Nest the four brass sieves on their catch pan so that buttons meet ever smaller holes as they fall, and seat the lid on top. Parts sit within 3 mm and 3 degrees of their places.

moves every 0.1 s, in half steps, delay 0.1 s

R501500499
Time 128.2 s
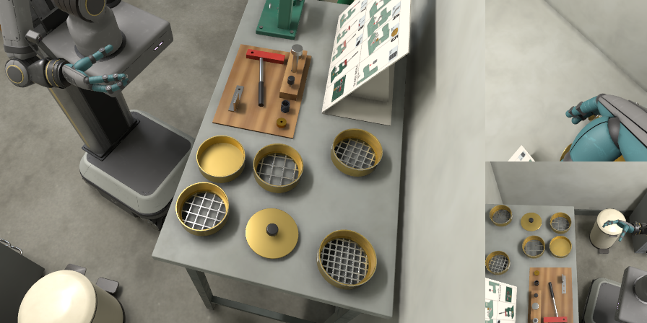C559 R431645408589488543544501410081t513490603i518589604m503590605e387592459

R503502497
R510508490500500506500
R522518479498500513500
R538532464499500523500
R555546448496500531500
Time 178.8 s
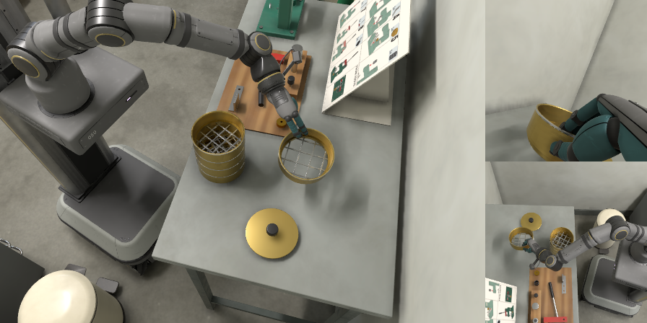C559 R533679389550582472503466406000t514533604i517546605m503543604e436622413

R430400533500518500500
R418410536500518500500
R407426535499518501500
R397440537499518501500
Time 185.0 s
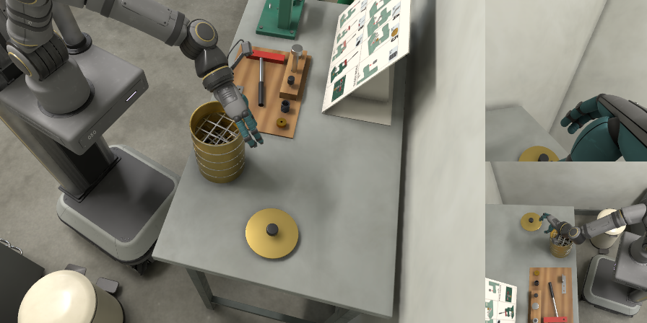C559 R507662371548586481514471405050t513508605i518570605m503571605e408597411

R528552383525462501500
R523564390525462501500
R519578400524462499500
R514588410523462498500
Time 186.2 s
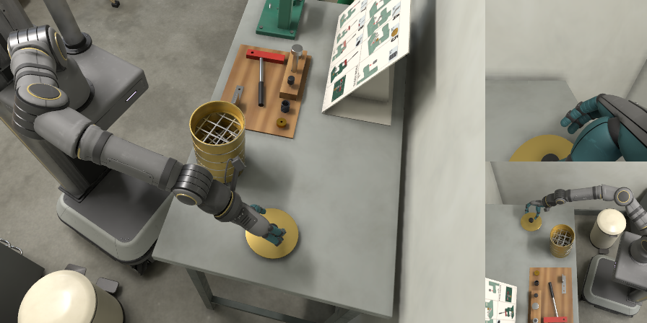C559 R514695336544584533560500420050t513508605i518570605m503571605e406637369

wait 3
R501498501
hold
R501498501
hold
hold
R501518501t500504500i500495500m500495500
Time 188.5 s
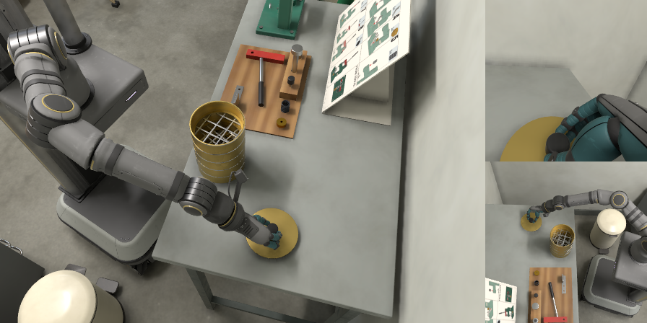C559 R515708337544584533560500420022t513519605i518554606m503554606e409644369

Rt501516496i499491497m501496498
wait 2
Ri500490497
Rt502516495m500495498
R500486500i499489496
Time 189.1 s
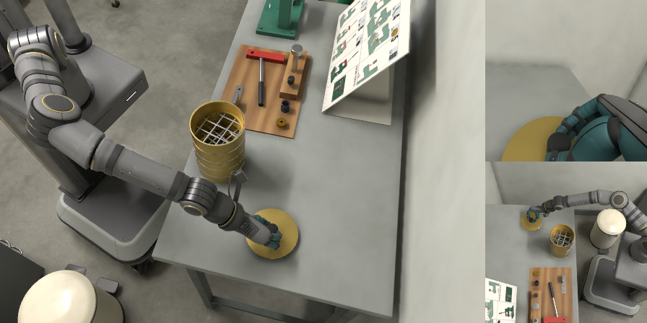C559 R515708337544584533560500420021t513521605i518554606m504555605e409644369

R499470501t502517495
R497440503499504499500i499489496
R494416505500508500500
R488392511500514500500t502518495i500488496m500494498e488406525
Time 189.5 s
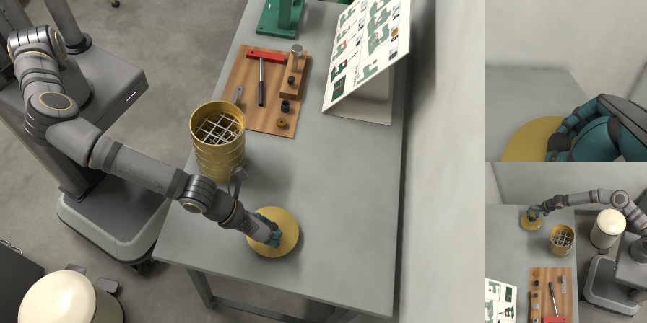C559 R515702337544584532559500419021t513521604i518554605m503555605e407639369

R482380519500518500500t502520494i499487496
R475374529500522500500
R468376539500526500500
R458382548500528500500
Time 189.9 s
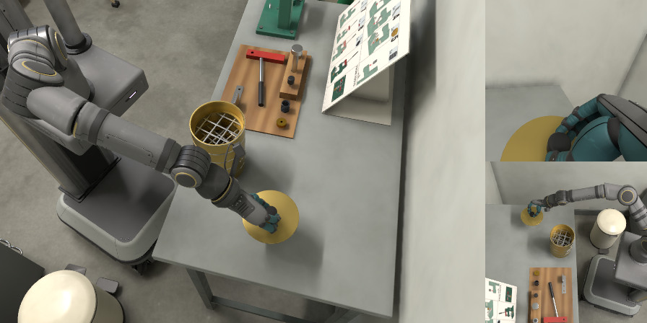C559 R512682340548584527550500413020t513521604i517554606m503555605e404619377

R452388557500530500500
R444396566500532500500
R440404573501532501500
R434416582501534501500
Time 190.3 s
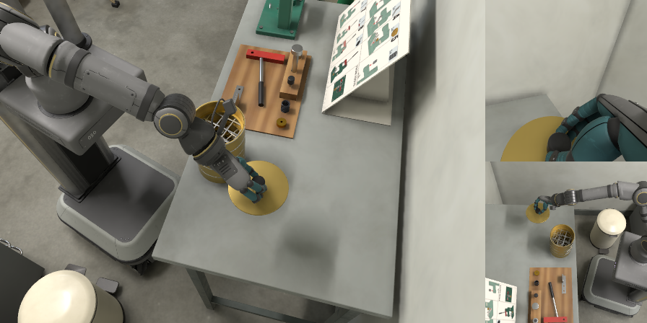C559 R504663350552583518534499406020t513521604i517554606m503555605e397601394

R429428588501536501500
R424446594501538501500
R419462601500538503500
R416480604499538501500
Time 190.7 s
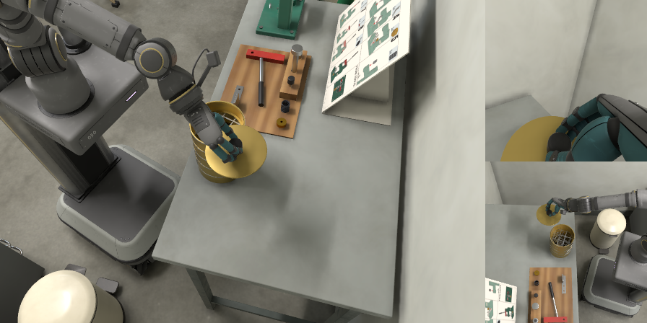C559 R492652364555583507513500401020t512521604i517554606m503555605e390590418

R416494604499540501500
R419510601501538501500
R425522593501536501500e456514602
R441528575501528501500e463512563
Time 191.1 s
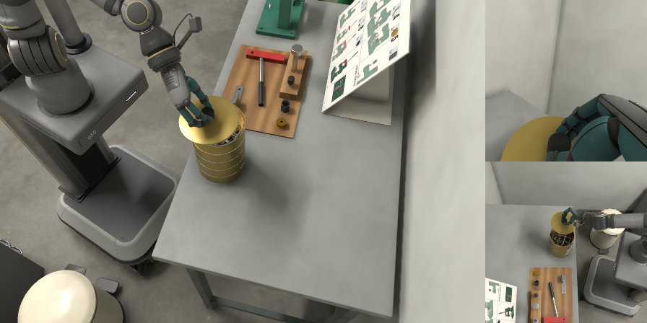C559 R480650379555583495492499400020t512521604i517554606m503555605e385590438

R459526553501522501500
R477518528
R490510512
hold
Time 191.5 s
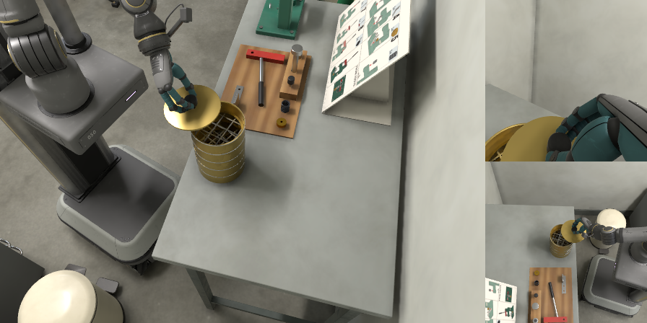C559 R471655390554583487478500402020t512521604i517554606m503555605e380592447

hold
hold
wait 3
R502500496
hold
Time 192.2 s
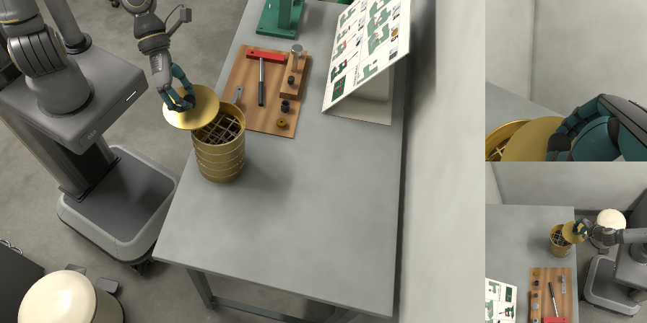C559 R471655390553584488478500402020t512521604i517554606m503555605e380592447

hold
hold
hold
R514500495504500499500
R531502490510500499500
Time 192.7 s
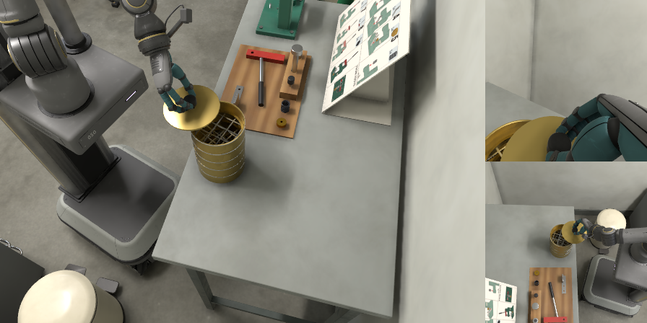C559 R471655390553584488478500402020t512521604i517554606m503555605e380592447

R554506485516500499500
R566508479520500498500
R561514483519500496500
R547518486514500498500
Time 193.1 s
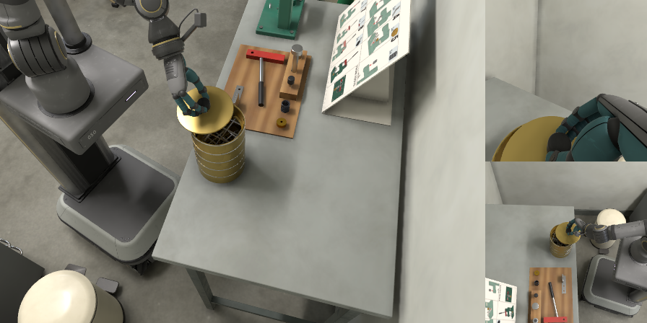C559 R480657388554584495478509403020t512521604i517554606m503555605e385590436

R526522492
R511520495
R503518497
R500514497
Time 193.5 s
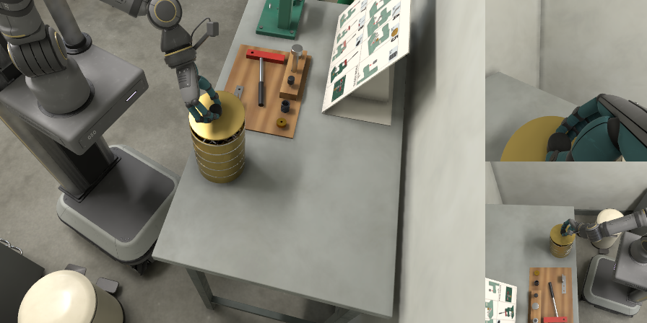C559 R484661387554584499478513403020t512521604i517554606m503555605e390590422

R499510496
R499506493
R497504491499500499500
R496504493497500500500
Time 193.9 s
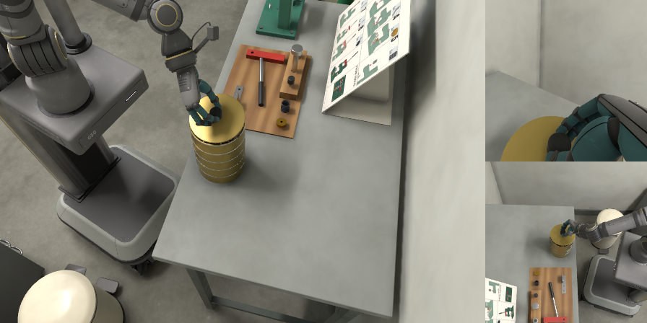C559 R484662386555584499478513403020t512521604i517554606m503555605e391590421

R497506497491500503500
R499508501487500504500
R501510504483500505500
R498510504481500504500
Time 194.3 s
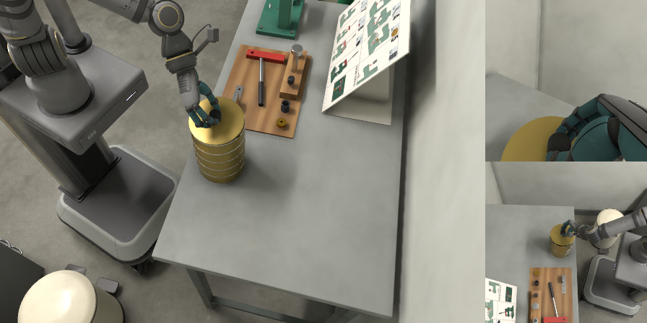C559 R484664386553585494478507403020t512521604i517554606m503555605e392590419

R498508504486500502500
hold
hold
hold
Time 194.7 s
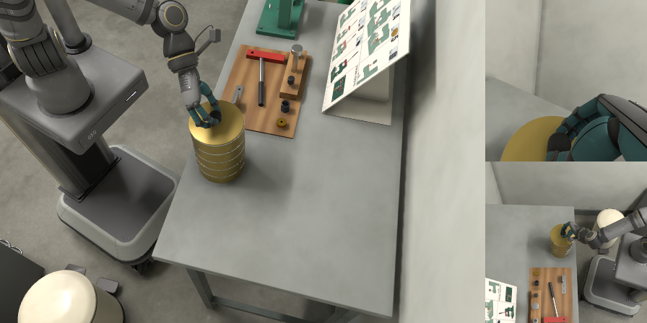C559 R484665387552584488478500402020t512521604i517554606m503555605e393591418

hold
hold
R499500499t503519495i500486495
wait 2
R499498499t501510498i499493498m500497499
Rt499500500i499500500m500501500
Rt500499500i499501500
R499498499t500499500i500502500m500502500
Rt500499500i500502500m500502500
Rt500498500i500503500m500503500
Rt500492499i500509499m500508500
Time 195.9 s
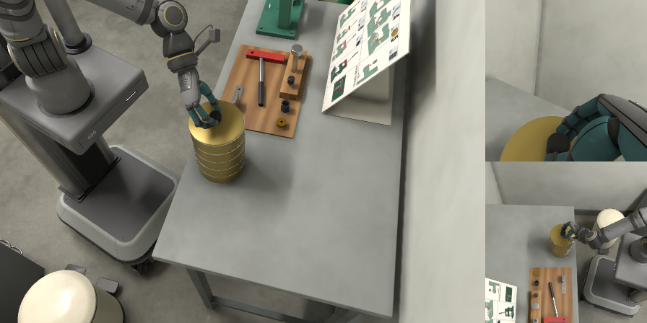C559 R484665387552584488478500403025t513519605i518556606m503557605e393591418

Rt500494499
Rt500497500
Ri500502500
R500498500t500499500i500502500m501503500
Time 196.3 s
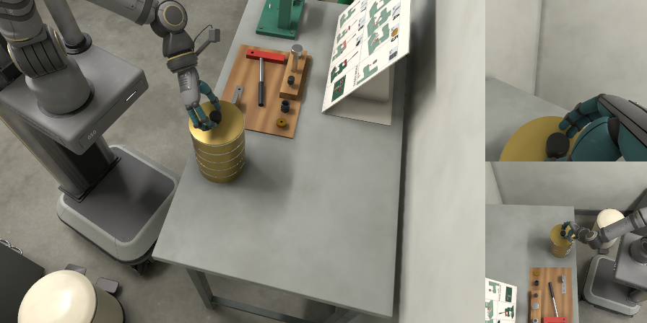C559 R484665387552584488478500403039t512513605i518565605m503565605e393591418

R500486500t500495500i500506500m501506500
R499474499
R500460497m500504500
R500452500
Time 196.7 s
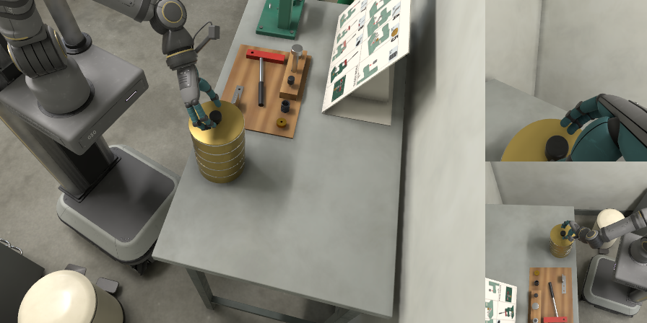C559 R483661387552584488478500403048t512509605i518570605m504570605e392590421

R494442511
R486432529
R474430554499500501500
R467434575
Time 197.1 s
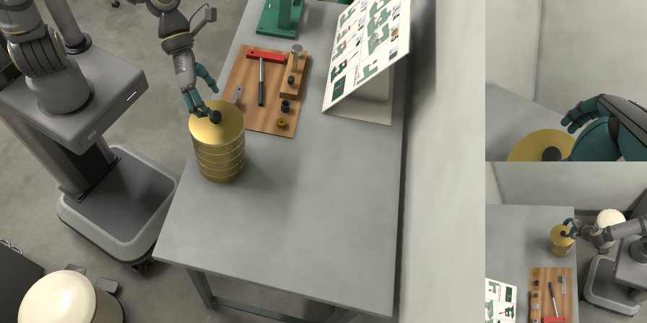C559 R482652390552584488478500403049t512509605i518570605m504571605e388589428

R462450588e445516596
R459466588e447516569
R465488571e456512538
R474502552e470506515
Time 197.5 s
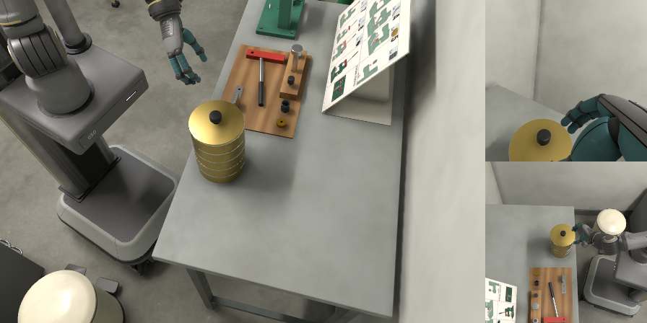C559 R475644406552584488478499402049t512509605i518570605m504571605e378592446

R486506526
hold
hold
hold
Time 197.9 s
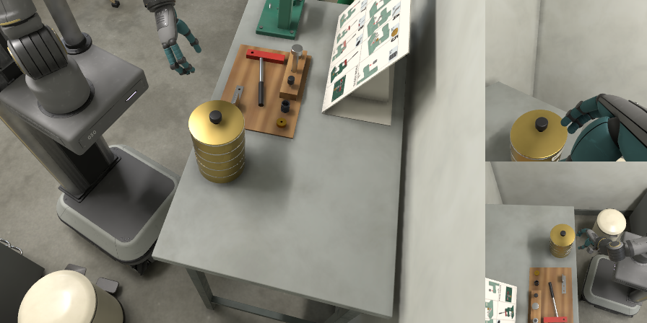C559 R473645410552585488478499403049t512509605i518570605m504571605e376592447

hold
hold
R503500497
hold
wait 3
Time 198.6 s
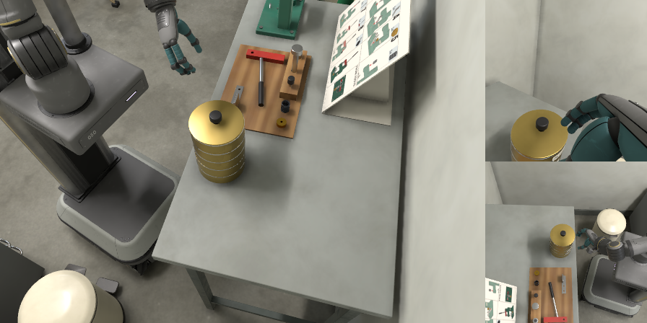C559 R474645410552585488478499403049t512509605i518570605m504571605e376592446

hold
hold
hold
hold
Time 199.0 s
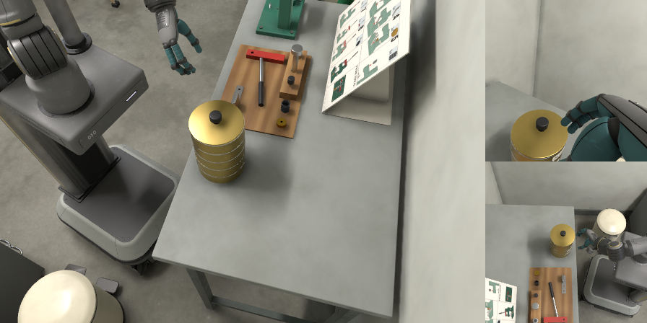C559 R474645410552585488478499403049t512509605i518570605m504571605e376592446

hold
hold
hold
hold
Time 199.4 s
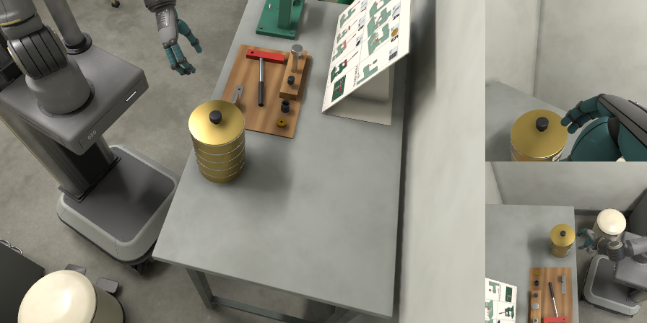C559 R474645410552585488478499403049t512509605i518570605m504571605e376592446

done
